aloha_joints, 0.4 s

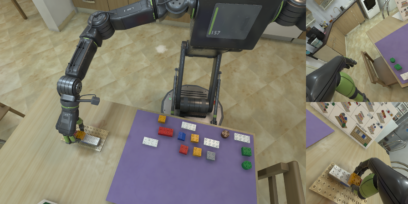R joints 45 74 -52 71 78 -44 5, 512 -573 58, 0 0 -100, 99 -17 0, 26, tips 15 28 124, 23 68 125, 6 68 125, -10 43 56, -22 42 51. L joints 84 67 -55 120 74 -93 48, 446 284 305, 0 0 -100, -100 0 0, 96, tips 15 12 123, 21 -106 124, 4 -106 125, -13 -107 122, -28 -104 102. Torso joints 360. Base. Camera 746 -232 738, -53 -7 -85, -11 99 -1
[1.464, 1.170, -0.952, 2.101, 1.295, -1.626, 0.837, 1.00, 0.015, 0.012, 0.123, 0.021, -0.106, 0.124, 0.004, -0.106, 0.125, -0.013, -0.107, 0.122, -0.028, -0.104, 0.102, 0.783, 1.291, -0.904, 1.244, 1.353, -0.773, 0.095, 0.27, 0.015, 0.028, 0.124, 0.023, 0.068, 0.125, 0.006, 0.068, 0.125, -0.010, 0.043, 0.056, -0.022, 0.042, 0.051, 0.360, 0.000, 0.000, 0.000]

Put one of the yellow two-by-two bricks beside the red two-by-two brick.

[1.464, 1.171, -0.952, 2.101, 1.295, -1.626, 0.837, 1.00, 0.015, 0.012, 0.123, 0.021, -0.106, 0.124, 0.004, -0.106, 0.125, -0.013, -0.107, 0.122, -0.028, -0.104, 0.102, 0.775, 1.291, -0.904, 1.244, 1.355, -0.763, 0.095, 0.11, 0.019, 0.059, 0.111, 0.021, 0.051, 0.120, 0.005, 0.053, 0.119, -0.010, 0.043, 0.056, -0.022, 0.042, 0.051, 0.360, 0.000, 0.000, 0.000]
